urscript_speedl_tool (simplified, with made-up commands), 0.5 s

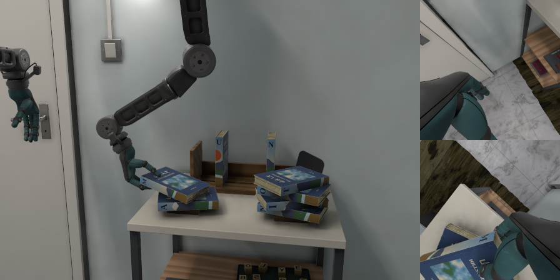R -177 417 1228, 93 37 -7, -37 93 2, 21, tips 17 26 124, 22 63 125, 4 63 124, -12 63 121. L -583 261 1242, -1 83 -56, -9 -56 -83, 96, tips 15 12 123, 21 -106 124, 4 -106 125, -13 -107 122. Base. Camera 507, 0 23 97, 100 0 0

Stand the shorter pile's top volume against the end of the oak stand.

right: speedl(in_tool([-0.001, -0.064, -0.005, -0.04, 0.00, 0.00]), a=5)
right: rq_move(237)
right: set_thumb([0.000, 0.000, 0.000])
right: set_index([0.000, 0.000, 0.000])
right: set_middle([0.000, 0.000, 0.000])
right: set_ring([0.000, 0.000, 0.000])
left: speedl(in_tool([0.000, 0.000, 0.000, 0.00, 0.00, 0.00]), a=5)
left: rq_move(0)
left: set_thumb([0.000, 0.000, 0.000])
left: set_index([0.000, 0.000, 0.000])
left: set_middle([0.000, 0.000, 0.000])
left: set_ring([0.000, 0.000, 0.000])
set_base([0.000, 0.000, 0.000])
